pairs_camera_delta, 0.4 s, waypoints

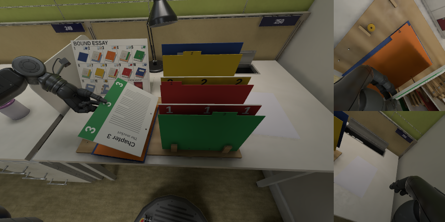R 533 -12 131, 4 64 76, 22 -75 62, 96, tips 15 -12 123, 21 106 124, 4 106 125, -13 107 122, -28 104 102. L -243 -32 470, 98 20 1, 13 -62 -77, 1, tips 15 -38 124, 24 -54 125, 6 -55 124, -10 -43 56, -22 -42 51. Base. Head 13 40. Camera 498, -4 -64 -76

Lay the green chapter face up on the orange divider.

R: position x=+0 y=+0 z=+0 | L: position x=-7 y=+21 z=+23 rotation rx=-2.5 ry=+2.0 rz=-3.7 grip=-1 thumb thumb_x=+2 thumb_y=-20 thumb_z=-8 index index_x=-2 index_y=+7 index_z=-3 middle middle_x=+0 middle_y=+5 middle_z=-2 ring ring_x=+0 ring_y=+1 ring_z=+0 little little_x=+0 little_y=+0 little_z=+0 | base forward=+0 left=+0 turn_left=+0.0 | head pan=+0.1 tilt=+0.0
